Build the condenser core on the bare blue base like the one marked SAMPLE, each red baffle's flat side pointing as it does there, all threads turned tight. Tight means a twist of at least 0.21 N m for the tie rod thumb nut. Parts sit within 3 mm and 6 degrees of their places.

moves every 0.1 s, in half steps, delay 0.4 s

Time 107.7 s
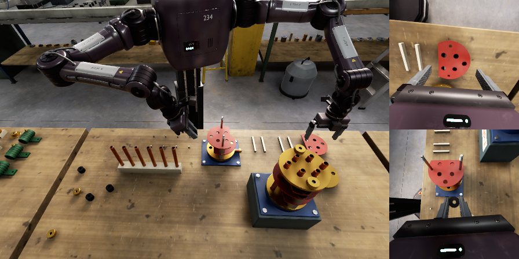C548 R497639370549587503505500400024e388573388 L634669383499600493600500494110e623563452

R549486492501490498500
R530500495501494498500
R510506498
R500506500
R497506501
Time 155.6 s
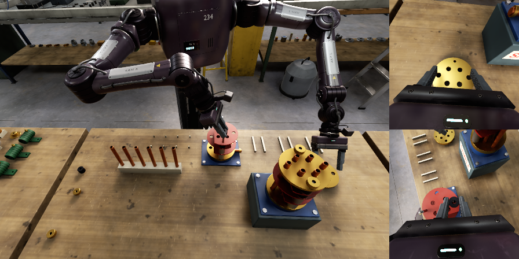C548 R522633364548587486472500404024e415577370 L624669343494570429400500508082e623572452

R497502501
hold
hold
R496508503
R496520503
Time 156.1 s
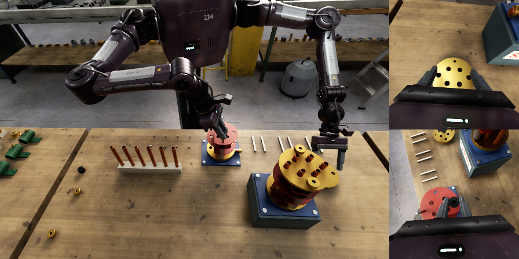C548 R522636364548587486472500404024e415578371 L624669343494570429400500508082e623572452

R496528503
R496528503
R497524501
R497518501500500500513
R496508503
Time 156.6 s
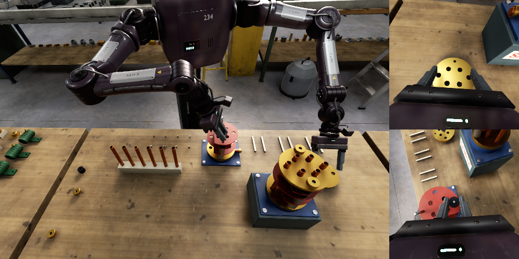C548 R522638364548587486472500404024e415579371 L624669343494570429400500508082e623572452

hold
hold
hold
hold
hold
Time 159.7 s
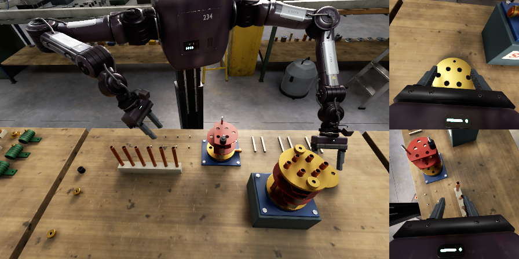C548 R457627363548587486472500404044e369559423 L623669343494570429400500508082e623572452

R392508496e502486526
R394516497e502490514
R396524496
R399534495
R403544495
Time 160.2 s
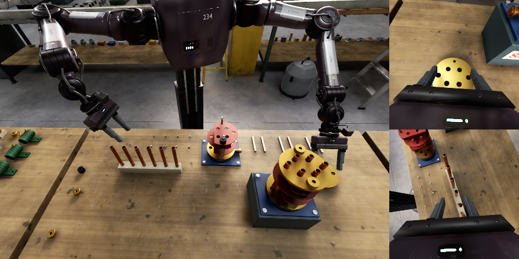C548 R428627361548586486472500404044e368554441 L623669343494570429400500508082e622572452

R407554497
R411560497
R420568497
R425574497
R424576499
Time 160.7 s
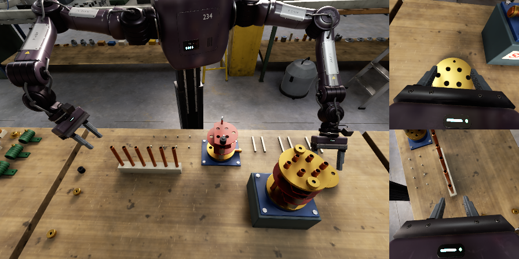C548 R399636359548586486472500404044e368551442 L623669343494570429400500508082e622572451

R427574498
R437566499
R453556500
R475538501
R492522503
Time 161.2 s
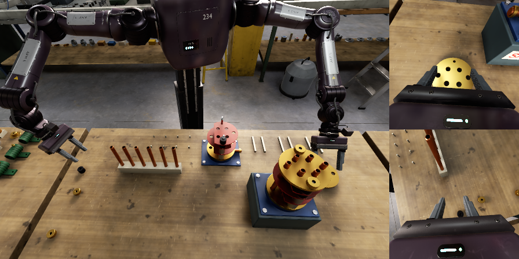C548 R376655358548586486472500404044e368555430 L623669343494571429400500508082e622572452

R501512503
R501506503
hold
hold
hold
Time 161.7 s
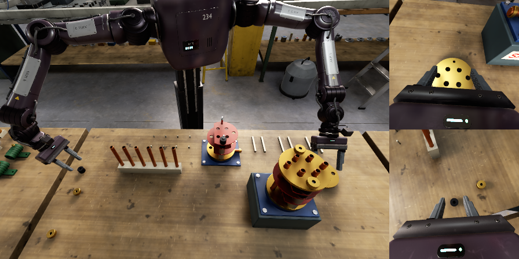C548 R365669357548586486472500404044e370562420 L623669343494571429400500508082e622572452

hold
hold
R505498503
hold
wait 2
R501504503
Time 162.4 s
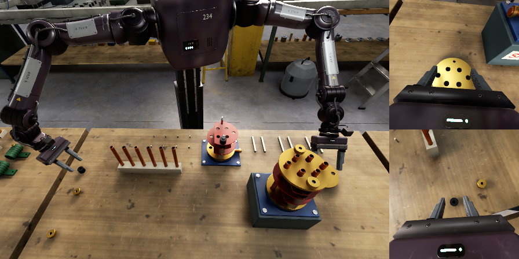C548 R365670357548587486472500404044e370562420 L623669343494570429400500508082e622572452

R501512503
R502526505
R502534505
R501532503
R501526503
R501520503
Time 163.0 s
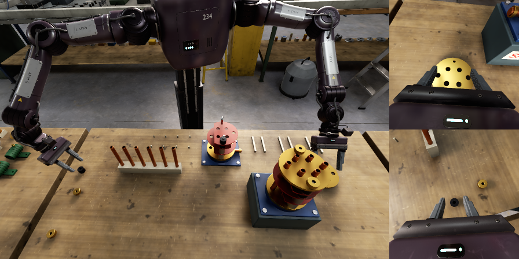C548 R366671357548587486472500404044e370562419 L623669343494570429400500508082e622572452

R501514503
R501508503
hold
R501498503
R501496503500500500460
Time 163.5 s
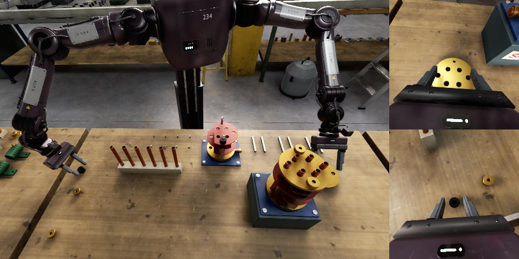C548 R366679357548587486472500404044e371566416 L623669343494571429400500508082e622572452

R501498503500500500460
R502498501500500500460
hold
R501498503500500500468
R501498503
hold
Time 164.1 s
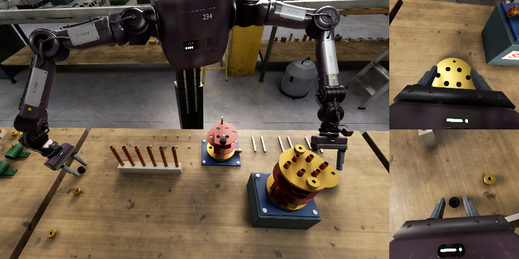C548 R366681357548587486472500404039e371567415 L623669343494570429400500508082e622572452

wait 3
R501486503
R503472504
R512452506497496501500
R525434508498494499500
R545420512500492500500e492472545
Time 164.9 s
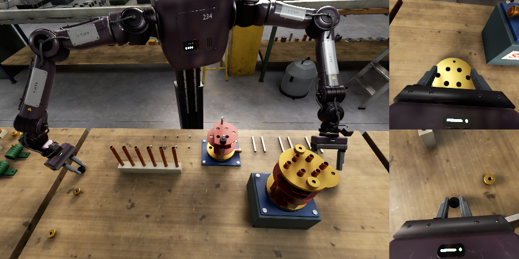C548 R366680357548587486472501404025e371567415 L623669343494571429400500508082e622572452

R566416516500488500500
R574416518501486498500
R574416518503486499500
R577416517501486498500
R578420518500484500500
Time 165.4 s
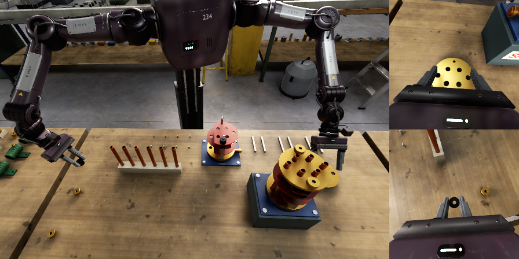C548 R373664359548587488476499403025e369559424 L623669343494570429400500508082e622572452

R582426520500484500500e501494525
R589434519501486498500
R594442522501486498500
R598452524501484498500
R601462523501484498500
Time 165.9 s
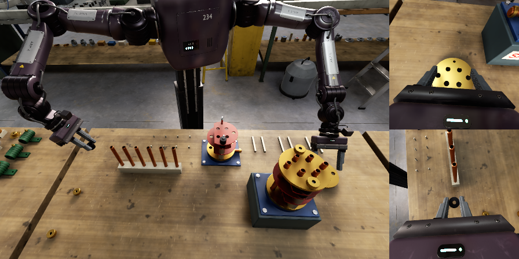C548 R394642363549587495490500400025e368552436 L623669343494570429400500508082e622572452

R605472523501486498500
R607482524500486500500e497522471
R607490524498486499500
R607496524499486497500
R609498525501486498500
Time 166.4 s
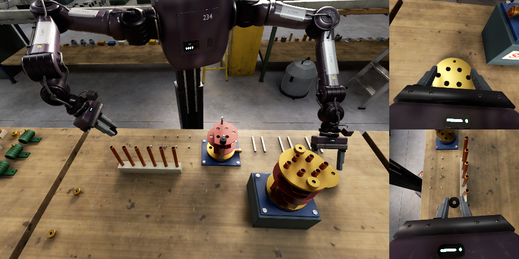C548 R421629369550587502504500400025e368552440 L623669343494570429400500508082e623572452

R608498522500486500500
R607498524500486500500
R607498524499486497500
R607500524499486497500
R607500524500488500500
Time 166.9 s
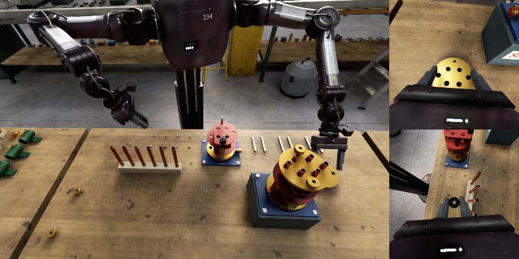C548 R451627375549587509518500402025e368557428 L623669343494570429400500508082e623572452

R606500526500488500500e565534392
R607498524500486500500
R607498524500486500500
R606500526500486500500
R604500525498486499500
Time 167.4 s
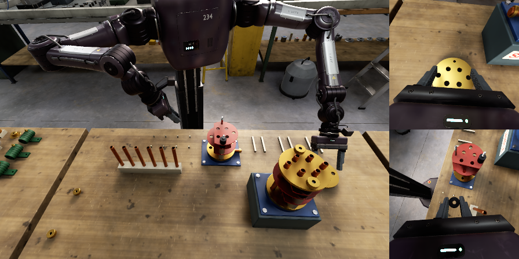C548 R481627381548587515530500405025e377568402 L623669343494570429400500508082e623572452

R600500525499488497500e607506436
R592502523501488498500e598490450
R568508517501490498500e576492467
R541514512
R517512507498498499500
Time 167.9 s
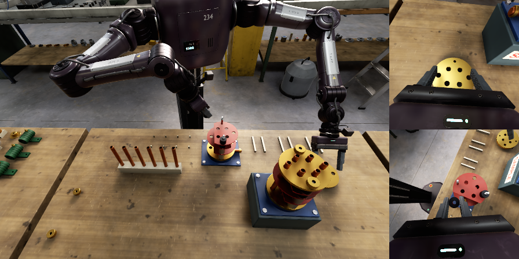C548 R510628387545587522543501410025e403575376 L624669343494571429400500508082e623572452

R501510503
R497506501
R497504501
hold
hold
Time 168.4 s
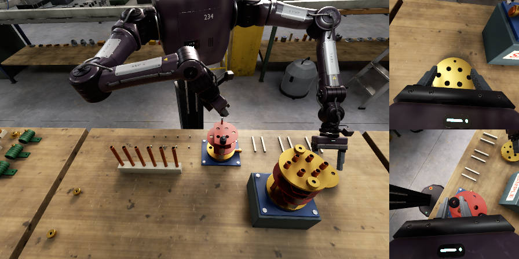C548 R524631390543587524548500412025e420575368 L624669343494570429400500508082e623571452

hold
hold
hold
hold
R495500502
R493500501
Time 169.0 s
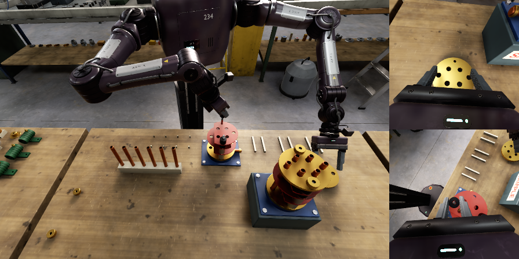C548 R524632390543587524548500412025e421575368 L624669343494570429400500508082e623571452

hold
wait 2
R498504504
R500508504501500498500
R498512504
R496512503
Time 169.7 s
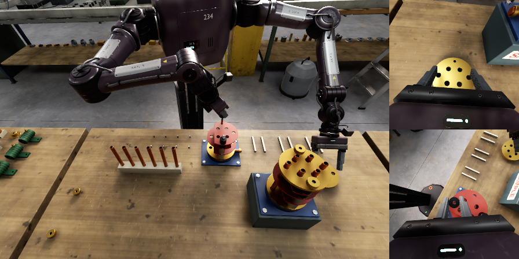C548 R524632390544587524548500412025e420575369 L623669343494570429400500508082e623571452

R497510501500500500500
R497510501
hold
hold
hold
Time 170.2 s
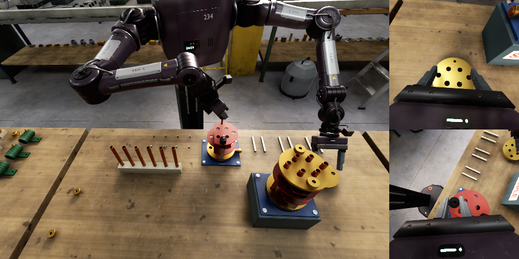C548 R524635390544586524548500412025e419577369 L624669343494570429400500508082e623571452

R496508503
R496520503
R496528503
R497530501
R496524503
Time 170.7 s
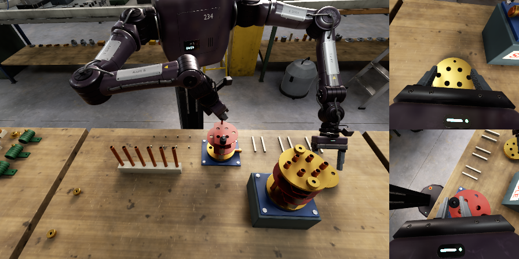C548 R524636390544586525548501412025e420577369 L624669343494570429400500508082e623571452

R496518503500500500513
hold
hold
hold
hold
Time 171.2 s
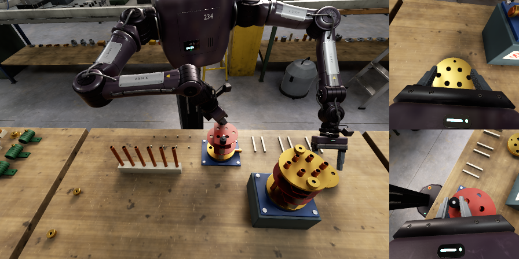C548 R524643390544586525548501412025e420581370 L624669343494570429400500508082e623571452

hold
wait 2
R492492498
R481482493
R467470481500502500500
R454462467499504502508
